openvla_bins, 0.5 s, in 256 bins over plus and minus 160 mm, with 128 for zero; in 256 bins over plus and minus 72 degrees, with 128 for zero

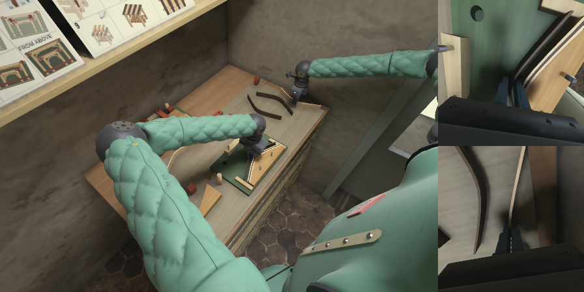R 426 -244 1260, 5 60 80, 65 -63 43, 4. L 149 42 1040, 5 60 80, 77 49 -42, 13. Base. Camera 914, -5 -60 -80

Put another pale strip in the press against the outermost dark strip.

97 136 77 129 140 144 0 109 99 92 128 128 128 30 128 128 128
